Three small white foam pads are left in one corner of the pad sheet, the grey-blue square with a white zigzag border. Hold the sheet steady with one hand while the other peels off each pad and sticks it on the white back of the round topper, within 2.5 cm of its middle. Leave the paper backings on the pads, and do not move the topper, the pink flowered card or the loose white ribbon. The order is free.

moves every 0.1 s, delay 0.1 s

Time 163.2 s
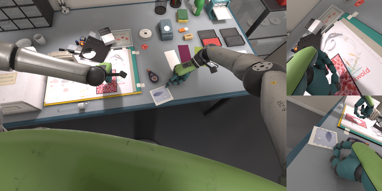C566 R539674340486594468402482491000t532578594i529610621m506540564r490538559l478537555e574584296 L450664346500600501504500400000t517463607i519447608m507456574r490460566l479461559e381569311

L479507507
L486505505
Ri497492502 L492504502
L496502502
hold
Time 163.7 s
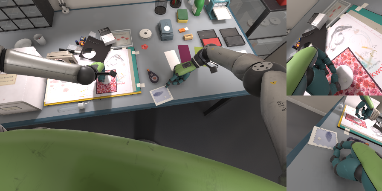C566 R539674340486594468402482491000t532578594i529609621m506540564r490538559l478537555e574584296 L442668348501600500504500400000t517463607i519447609m507456573r490459565l479461558e376567306

hold
Ri497491503
hold
hold
hold
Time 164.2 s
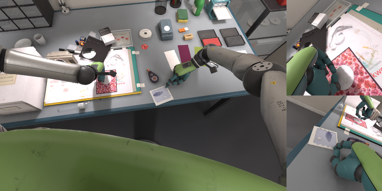C566 R539674340486594468402483491000t532578594i529610621m506540564r490538559l478537555e574584296 L441667349501600501504500400000t517463607i519447609m507456573r490459565l479461558e376567306

hold
hold
hold
hold
hold
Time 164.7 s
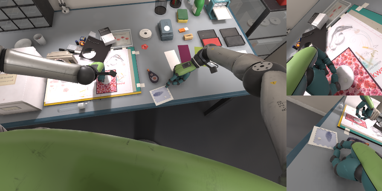C566 R539674340486594468402483491000t532578594i529610621m506540564r490538559l478537555e574584296 L441667349501600501504500400000t517463607i519447609m507456573r490459565l479461558e376567306

Ri497491504
hold
hold
Ri497492503
Ri497493502
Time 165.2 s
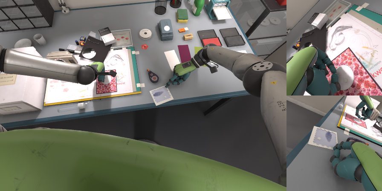C566 R539674340486594468402482491000t532578594i529610622m506540564r490538559l478537555e574584296 L441667349501600501504500400000t517463607i519447609m507456573r490459565l479461558e376567306

hold
L500501500
Ri497492502 L500502500
L501503500
L501504500
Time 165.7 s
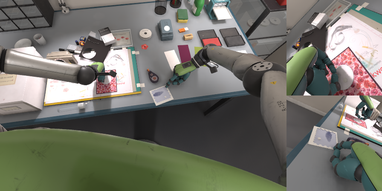C566 R539674340486594468402482491000t532578594i529610621m506540564r490538559l478537555e574584296 L441668348501600501504500400000t517463607i519447609m507456573r490459565l479461558e376567306

L500504500
L499504500
L500504500
L500503500
hold
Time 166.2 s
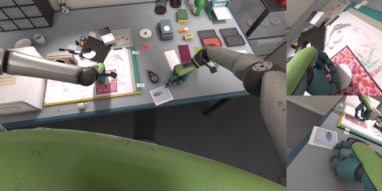C566 R539674340486594468402483491000t532578594i529610621m506540564r490538559l478537555e574584296 L442670348501600500504500400000t517463607i519447609m507456573r490459565l479461558e377568307

Ri498492503 L500501501
hold
hold
Ri497492503 L500501500
hold
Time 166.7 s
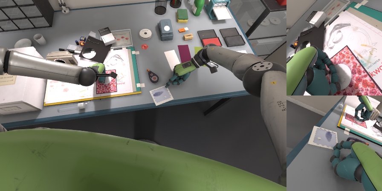C566 R539674340486594468402483491000t532578594i529610621m506540564r490538559l478537555e574584296 L442670348501600501504500400000t517463607i519447609m507456573r490459565l479461558e377568307

hold
hold
L500501500
hold
hold
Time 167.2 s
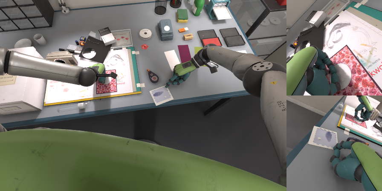C566 R539674340486594468402483491000t532578594i529610621m506540564r490538559l478537555e574584296 L441671348501600501504500400000t517463607i519447609m507456573r490459565l479461558e377568307

hold
hold
hold
hold
hold
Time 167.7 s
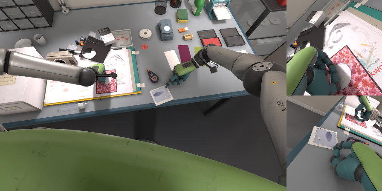C566 R539674340486594468402483491000t532578594i529610621m506540564r490538559l478537555e574584296 L441671348501600501504500400000t517463607i519447609m507456573r490459565l479461558e377568307

Ri497491503
hold
hold
hold
hold
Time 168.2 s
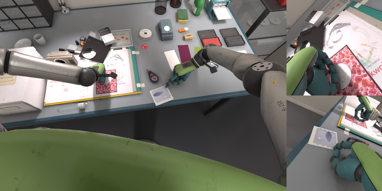C566 R539674340486594468402482491000t532578594i529610621m506540564r490538559l478537555e574584296 L441671348501600501504500400000t517463607i519447609m507456573r490459565l479461558e377568307

hold
Lr500500499
Lt500500499i500499499r500501500
Ri497492502 Lt500503499i499495499m499500501r500500501l500500501
Lt500504500i499492499
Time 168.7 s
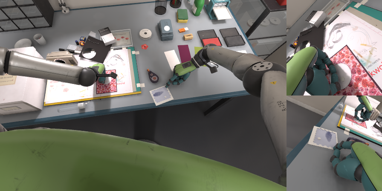C566 R539674340486594468402482491000t532578594i529610621m506540564r490538559l478537555e574584296 L441671348501600500504500400000t517463607i519446608m507456573r490460565l478461558e377568307

Lt500504500i499493500r500500501
Li499495500m500500501
Ri497491503
Li500498500
hold
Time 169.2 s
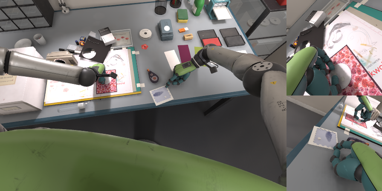C566 R539674340486594468402483491000t532578594i529610621m506540564r490538559l478537555e574584296 L441671348501600500504500400005t517467606i518438608m506456574r490460566l478461559e377569307

hold
Li500501500
hold
Ri497492503
Li500501500
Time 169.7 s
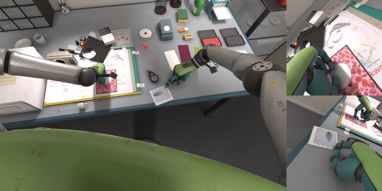C566 R539674340486594468402483491000t532578594i529610621m506540564r490538559l478537555e574584296 L441671348501600501504500400006t517467606i518438608m506456574r490460566l478461559e377569307

hold
Li500501500
Li500501500
hold
hold
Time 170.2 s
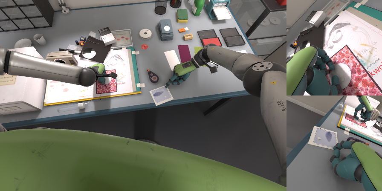C566 R539674340486594468402483491000t532578594i529610621m506540564r490538559l478537555e574584296 L441671348501600501504500400005t517467606i518438608m506456574r490460566l478461559e377569307

Li499501499
hold
hold
Li500501500
hold
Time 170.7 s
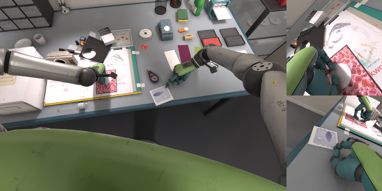C566 R539674340486594468402483491000t532578594i529610621m506540564r490538559l478537555e574584296 L441671348501600501504500400005t517467606i518439607m506456574r490460566l478461559e377569307

hold
hold
hold
hold
hold
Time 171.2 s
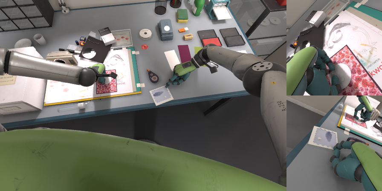C566 R539674340486594468402483491000t532578594i529610621m506540564r490538559l478537555e574584296 L441671348501600501504500400004t517467606i518439608m506456574r490460566l478461559e377569307

L500499500
hold
L501499498i499500500
L501500496
L501500495
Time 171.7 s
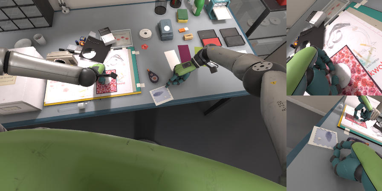C566 R539674340486594468402483491000t532578594i529610621m506540564r490538559l478537555e574584296 L442670348501600500504500400005t517467606i518439608m506456574r490460566l478461559e377568307

L501500495
L500501497
hold
L500501500
hold
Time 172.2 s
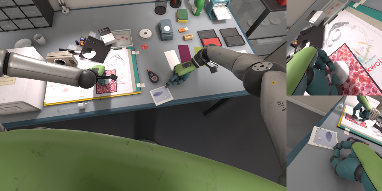C566 R539674340486594468402483491000t532578594i529610621m506540564r490538559l478537555e574584296 L442671346501600501504501400005t517467606i518439608m506456574r490460566l478461559e377569306

Li499500500
hold
hold
hold
L500501501
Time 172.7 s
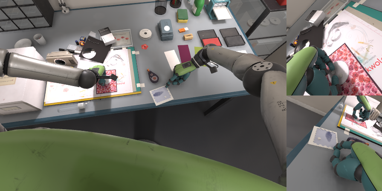C566 R539674340486594468402483491000t532578594i529610621m506540564r490538559l478537555e574584296 L442671346501600501504500400005t517467606i518439608m506456574r490460566l478461559e377569306

hold
hold
hold
hold
hold
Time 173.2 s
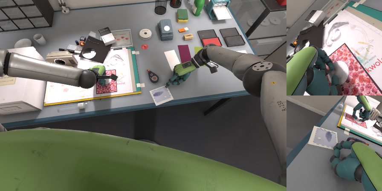C566 R539674340486594468402483491000t532578594i529610621m506540564r490538559l478537555e574584296 L442671346501600500504500400005t517467606i518439608m506456574r490460566l478461559e377569306

hold
hold
hold
hold
Ri497492503
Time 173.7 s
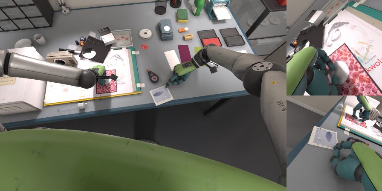C566 R539674340486594468402483491000t532578594i529610621m506540564r490538559l478537555e574584296 L442671346501600501504500400005t517467606i518439608m506456574r490460566l478461559e377569306

hold
hold
hold
hold
hold
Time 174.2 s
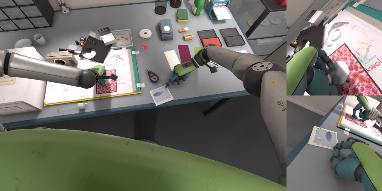C566 R539674340486594468402482491000t532578594i529610621m506540564r490538559l478537555e574584296 L442671346501600501504500400005t517467606i518439608m506456574r490460566l478461559e377569306

Ri497491503
hold
hold
hold
hold
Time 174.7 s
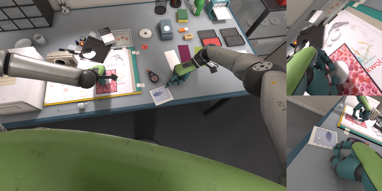C566 R539674340486594468402482491000t532578594i529610622m506540564r490538559l478537555e574584296 L442671346501600501504500400005t517467606i518439608m506456574r490460566l478461559e377569306

hold
hold
hold
Li500500499
hold
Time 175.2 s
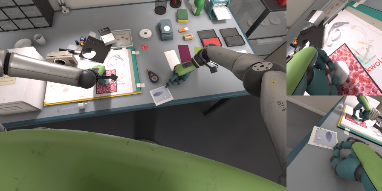C566 R539674340486594468402482491000t532578594i529610622m506540564r490538559l478537555e574584296 L442671346501600501504500400005t517467606i518439608m506456574r490460566l478461559e377569306

hold
hold
hold
Li499500501
hold
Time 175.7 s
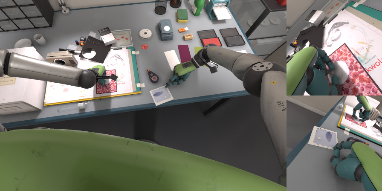C566 R539674340486594468402482491000t532578594i529610622m506540564r490538559l478537555e574584296 L442671346501600501504500400005t517467606i518439607m506456574r490460566l478461559e377569306

Ri497492502
hold
hold
hold
hold
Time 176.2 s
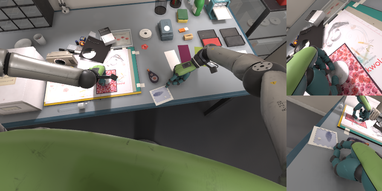C566 R539674340486594468402483491000t532578594i529610621m506540564r490538559l478537555e574584296 L442671346501600501504500400005t517467606i518438608m506456574r490460566l478461559e377569306

hold
hold
Ri497492503 Li500501499
hold
hold
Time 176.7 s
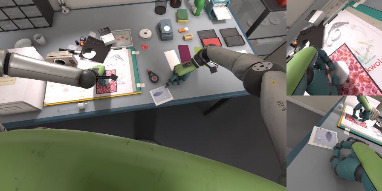C566 R539674340486594468402483491000t532578594i529610621m506540564r490538559l478537555e574584296 L442671346501600501504500400005t517467606i518439608m506456574r490460566l478461559e377569306

hold
hold
hold
hold
Li500500501
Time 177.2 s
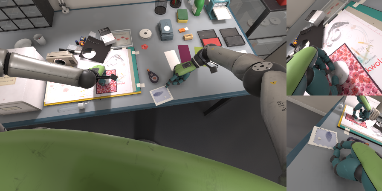C566 R539674340486594468402483491000t532578594i529610621m506540564r490538559l478537555e574584296 L442671346501600501504500400005t517467606i518439607m506456574r490460566l478461559e377569306

hold
hold
hold
hold
hold
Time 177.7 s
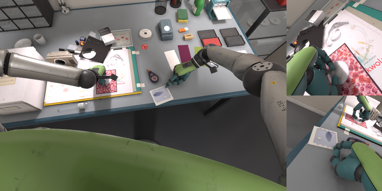C566 R539674340486594468402483491000t532578594i529610621m506540564r490538559l478537555e574584296 L442671346501600501504500400005t517467606i518439608m506456574r490460566l478461559e377569306

hold
Li499500499
hold
Li500500499
hold
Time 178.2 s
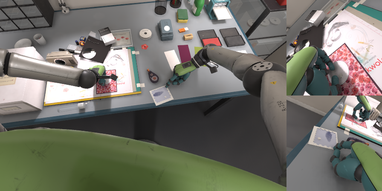C566 R539674340486594468402483491000t532578594i529610621m506540564r490538559l478537555e574584296 L442671346501600501504500400005t517467606i518439608m506456574r490460566l478461559e377569306

hold
Ri497491503
Li500500501
L499500501501500501500
L499500502
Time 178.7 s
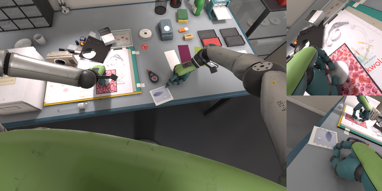C566 R539674340486594468402483491000t532578594i529610621m506540564r490538559l478537555e574584296 L442671346501600501504501400005t517467606i518439608m506456574r490460566l478461559e377569306

L499500502502500501500
L499500503
L499501502501500500500
Ri497492503
hold
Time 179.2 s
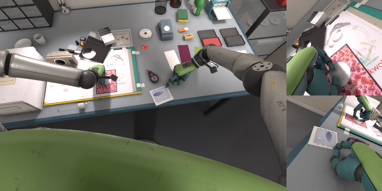C566 R539674340486594468402482491000t532578594i529610621m506540564r490538559l478537555e574584296 L441671347500600503504503400005t517467606i518439608m506456574r490460566l478461559e377569306

L500501500
hold
hold
L500501500
hold
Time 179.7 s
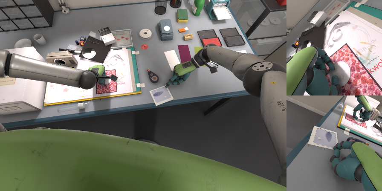C566 R539674340486594468402482491000t532578594i529610621m506540564r490538559l478537555e574584296 L441671347500600503504503400005t517467606i518439608m506456574r490460566l478461559e377570306

L500500500
hold
Li500500499
hold
hold
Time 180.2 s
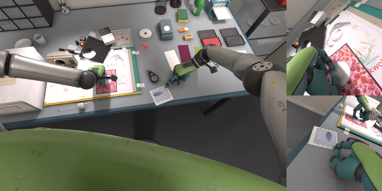C566 R539674340486594468402482491000t532578594i529610621m506540564r490538559l478537555e574584296 L441671347500600503504503400005t517467606i518439608m506456574r490460566l478461559e377570306

hold
hold
Li500500501
hold
hold
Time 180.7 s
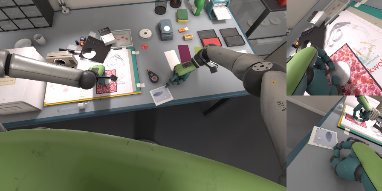C566 R539674340486594468402482491000t532578594i529610621m506540564r490538559l478537555e574584296 L441671347500600503504503400005t517467606i518439608m506456574r490460566l478461559e377570306

hold
hold
hold
hold
hold
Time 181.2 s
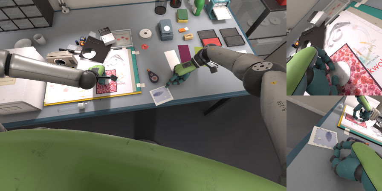C566 R539674340486594468402482491000t532578594i529610621m506540564r490538559l478537555e574584296 L441671347500600503504503400005t517467606i518439608m506456574r490460566l478461559e377570306

hold
hold
L500500501
L500500502
L500500503
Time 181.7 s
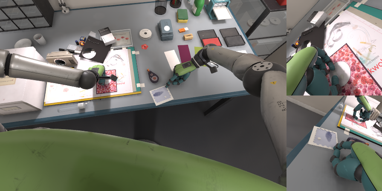C566 R539674340486594468402482491000t532578594i529610621m506540564r490538559l478537555e574584296 L441671347500600503504503400005t517467606i518439608m506456574r490460566l478461559e377570306

hold
Ri497491502 L500500501
L500500501
Ri497492502
Ri497491503
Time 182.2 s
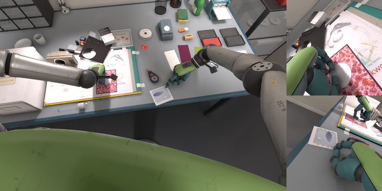C566 R539674340486594468402482491000t532578594i529609621m506540564r490538559l478537555e574584296 L441671348500600503504503400005t517467606i518439608m506456574r490460566l478461559e377570306

hold
hold
Ri497491503
hold
hold
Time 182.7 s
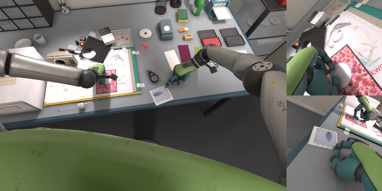C566 R539674340486594468402483491000t532578594i529609621m506540564r490538559l478537555e574584296 L441671348500600503504503400005t517467606i518439608m506456574r490460566l478461559e377570306

hold
hold
hold
hold
hold
